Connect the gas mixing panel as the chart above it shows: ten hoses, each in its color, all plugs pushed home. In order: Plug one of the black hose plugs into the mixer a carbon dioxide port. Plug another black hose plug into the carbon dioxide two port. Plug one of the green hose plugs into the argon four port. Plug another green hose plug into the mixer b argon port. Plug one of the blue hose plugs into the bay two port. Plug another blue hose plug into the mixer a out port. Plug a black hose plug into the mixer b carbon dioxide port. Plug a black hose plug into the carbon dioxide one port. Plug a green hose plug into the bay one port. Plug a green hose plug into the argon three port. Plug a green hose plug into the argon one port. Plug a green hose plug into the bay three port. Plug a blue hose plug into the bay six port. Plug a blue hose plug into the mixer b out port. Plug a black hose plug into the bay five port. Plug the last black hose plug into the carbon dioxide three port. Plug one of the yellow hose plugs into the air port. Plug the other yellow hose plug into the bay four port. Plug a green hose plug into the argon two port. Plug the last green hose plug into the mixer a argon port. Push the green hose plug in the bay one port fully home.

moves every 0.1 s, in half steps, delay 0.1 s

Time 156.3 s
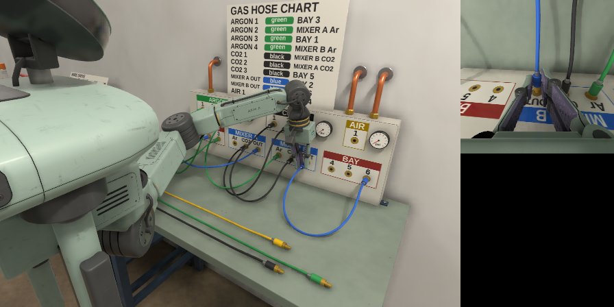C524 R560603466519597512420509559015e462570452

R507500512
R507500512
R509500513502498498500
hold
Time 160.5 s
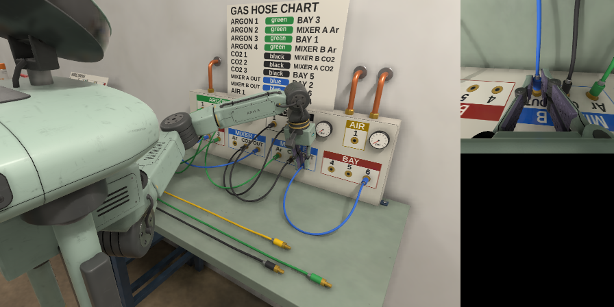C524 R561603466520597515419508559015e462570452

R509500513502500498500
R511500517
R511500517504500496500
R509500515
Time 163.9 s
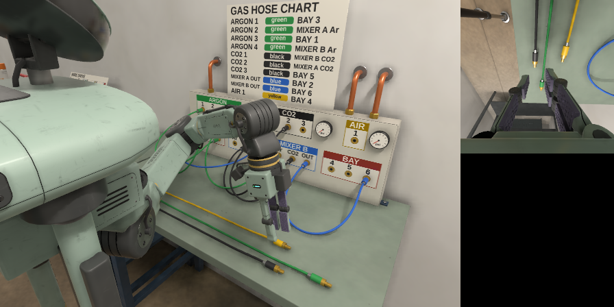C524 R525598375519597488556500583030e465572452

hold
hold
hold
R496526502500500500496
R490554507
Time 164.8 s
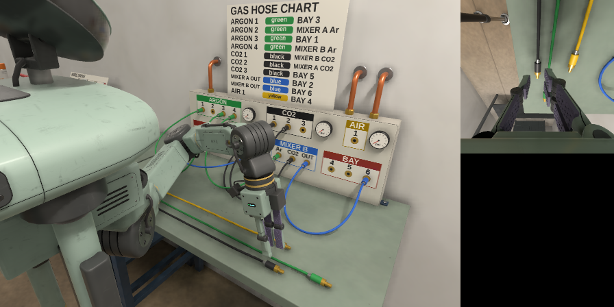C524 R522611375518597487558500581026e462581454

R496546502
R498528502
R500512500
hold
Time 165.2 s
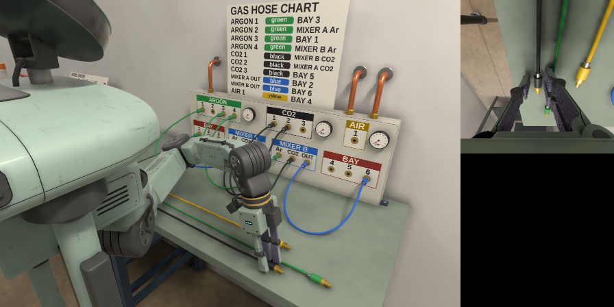C524 R521622376518597486559500581026e460588455

R500504500502500500474
hold
hold
hold
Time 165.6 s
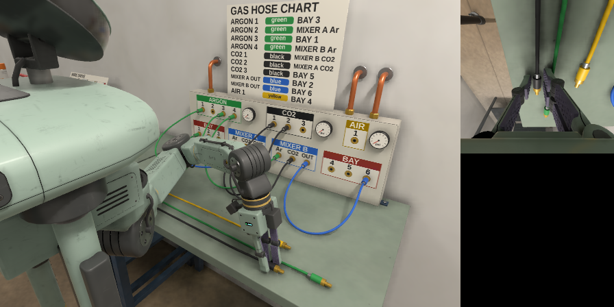C524 R522622376519597488559499581020e460587455

R500502498498500500500
hold
hold
hold
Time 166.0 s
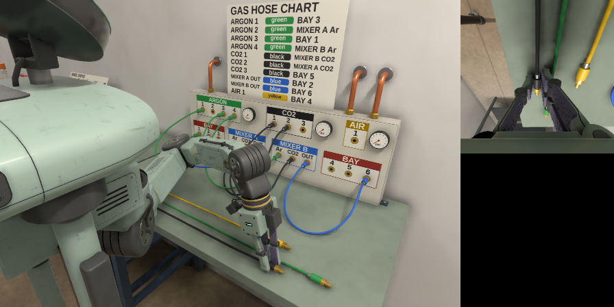C524 R521622376519597487559499581015e460588455

hold
hold
R502470502498494500500
R511440509498484500500
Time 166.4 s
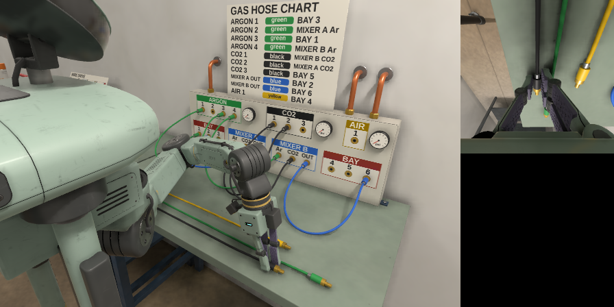C524 R521622376519597487559499581015e460588455

R536426534500466502500e504436494
R562438556500452502500
R579456573500444502500
R583472579500440500500
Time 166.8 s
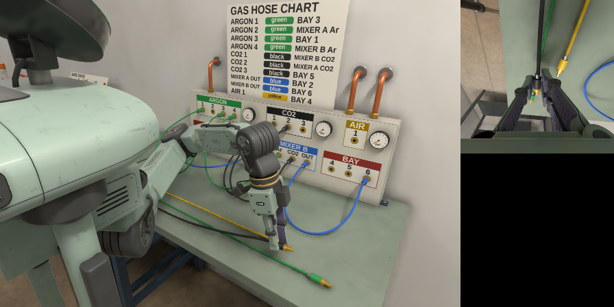C524 R528610382520598491540500592015e461578454

R588480584502438500500
R588484584502438500500e521460487
R588488582502440500500e529462484
R590488584502438500500e537466482
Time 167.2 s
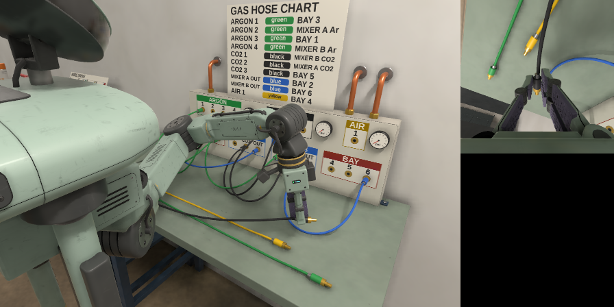C524 R545605398520598499500501600015e464571452

R588488582502440498500e541474481
R588488584502440498500e549476477
R588490586502440498500e554480474
R588494586500440500500e560486470
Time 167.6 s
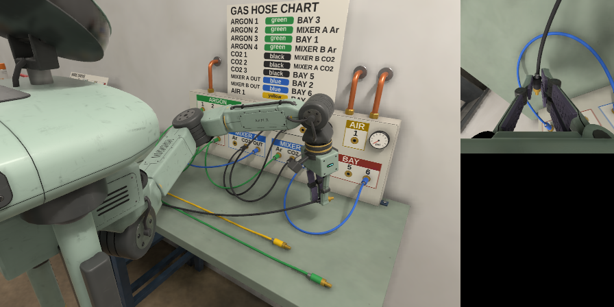C524 R561603413518598507463500593015e473565448

R582498585500446500500e558492470
R574504583502452498500e560498470
R559508568504464498500e546502475
R541510549504478498500e533504482
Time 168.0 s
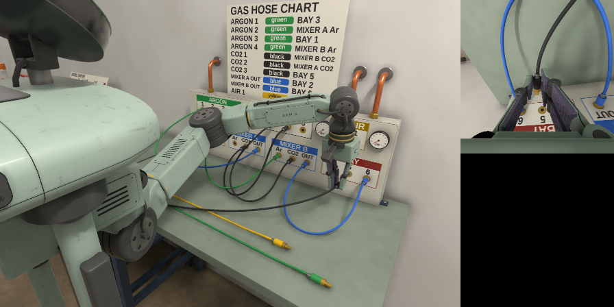C524 R580602433513598513427500568015e486563441

R524506530502488498500
R513504517
R504502506500498500500
R502502500500498500500
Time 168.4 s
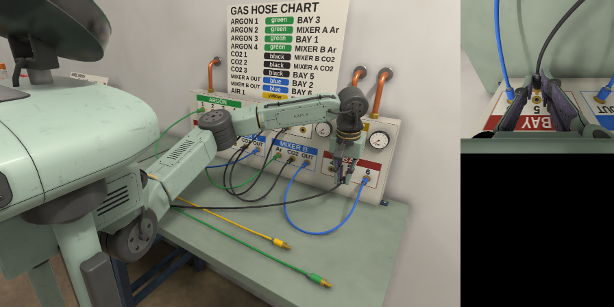C524 R586603441512598516420500559015e491564438

hold
hold
hold
hold
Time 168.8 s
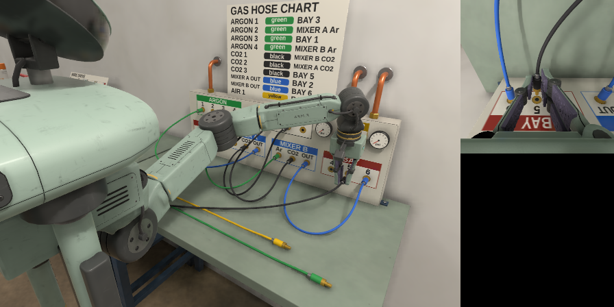C524 R586603441512598516419500559015e491564438

hold
hold
hold
hold
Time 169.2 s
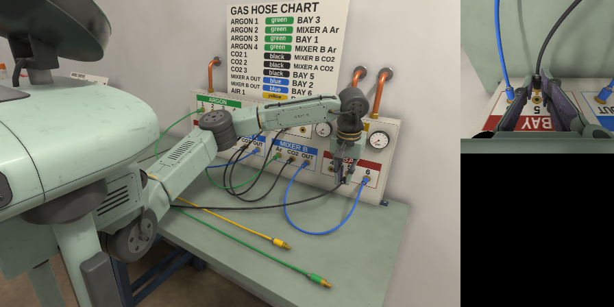C524 R586603441512598516419500559015e491564438

hold
hold
R500498502
R502496504
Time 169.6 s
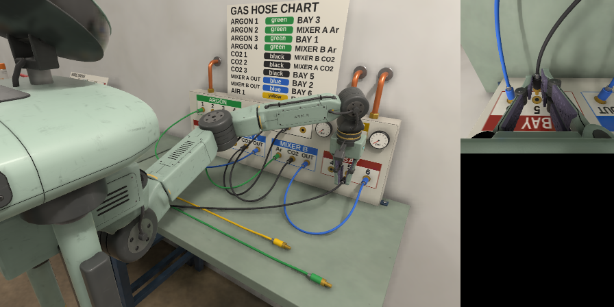C524 R586603441512598516419500559015e491564438

R504494506
R507494508
R507496510502498500500
R507498510
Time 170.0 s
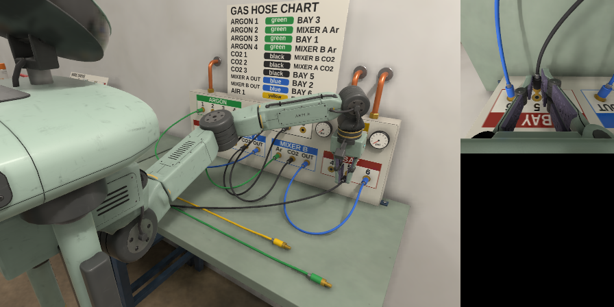C524 R587603441512598516419500559015e492564438

R509500509
R509500511502500498500
R509500509
R507500510
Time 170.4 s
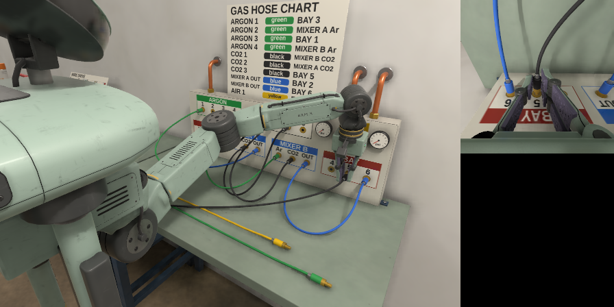C524 R588602444512598517419500558015e493564437

R509500511502500498500
R511500515504500496500
R511500513
R511500517
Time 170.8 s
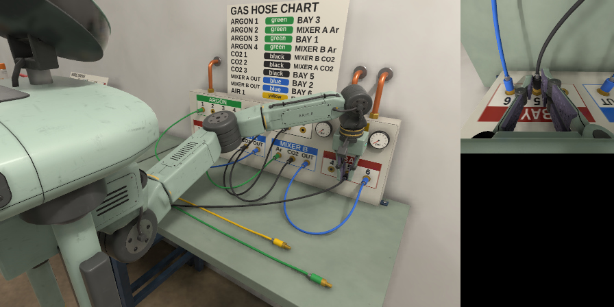C524 R589602445512598517419500558015e494564436

R511500517504500496500
hold
hold
hold
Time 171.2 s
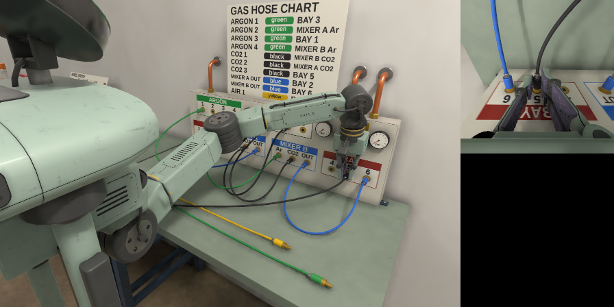C524 R590602446512598517419500558015e495565436

hold
hold
hold
R507500512
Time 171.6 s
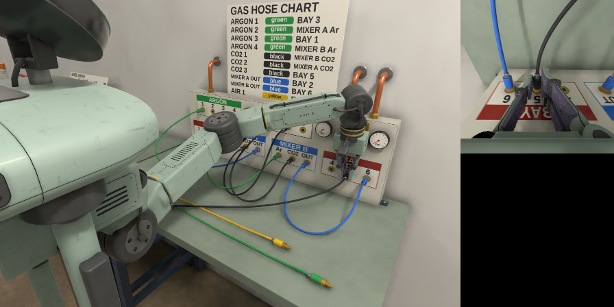C524 R590602446512598517419500558015e495565436

hold
hold
hold
hold
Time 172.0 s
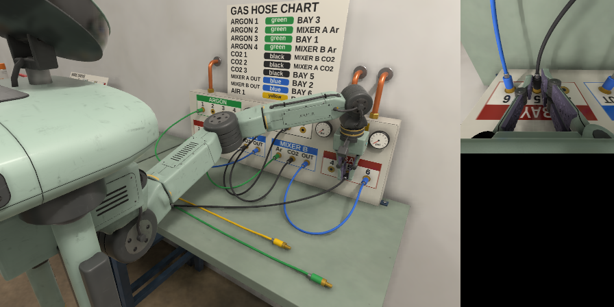C524 R590602446512598517419500558015e495565436

hold
hold
hold
hold
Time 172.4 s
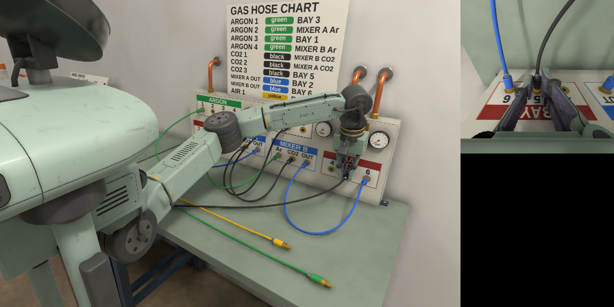C524 R590602446512598517419500558015e495565436

hold
hold
hold
hold
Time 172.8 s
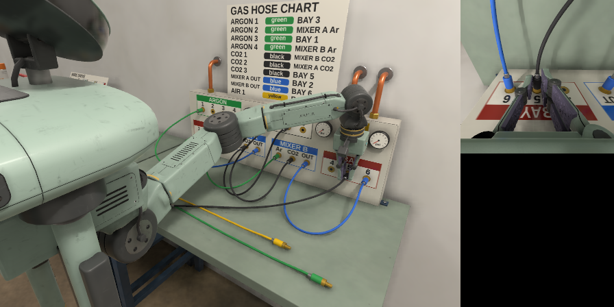C524 R590602446512598517419500558015e495565436

hold
hold
hold
hold
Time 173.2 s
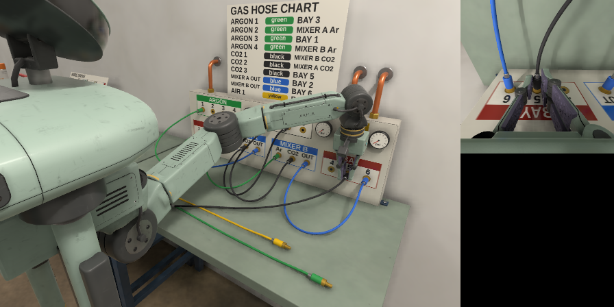C524 R590602446512598517419500558015e495565436

hold
hold
hold
hold
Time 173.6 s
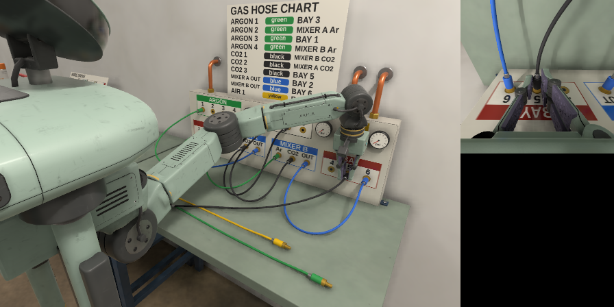C524 R590602446512598517419500558015e495565436

hold
hold
hold
hold
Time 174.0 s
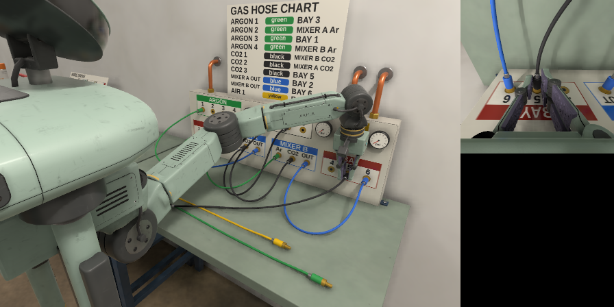C524 R590602446512598517419500558015e495565436

hold
R504500506502500498500
R502500502500500500511
hold
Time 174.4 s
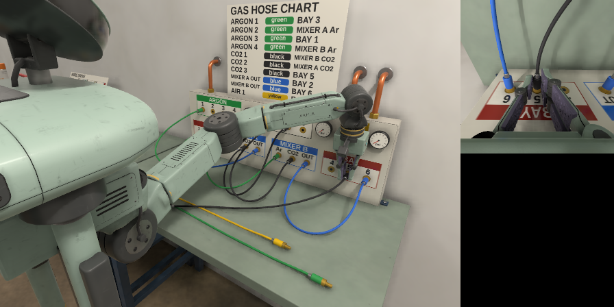C524 R590602446512598517419500558015e495565436

R500500502
hold
R496494496
R485472487500498500500
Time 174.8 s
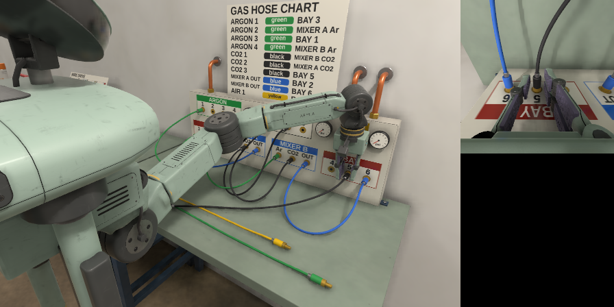C524 R590602446512598517419500558026e495565436

R464450478500492500500e472466506
R430448479500476500500e443460520
R399462483500462500500e420462531
R379482490500452500500
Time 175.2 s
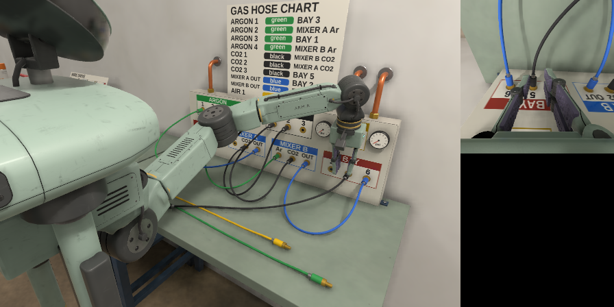C524 R583595443511598518415500553026e489559438

R373494492500448500504
R373502494498446502500
R371506496498446502500e401484523
R373506496498448502500
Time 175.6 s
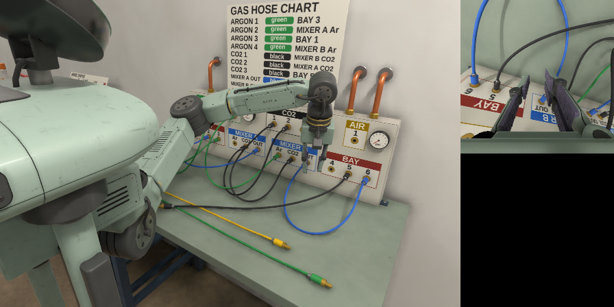C524 R558593441505597522402501520030e469556445

R371506496498446502500
R371506496498444502500
R371506496498446502500e398486497
R371506494498446502500
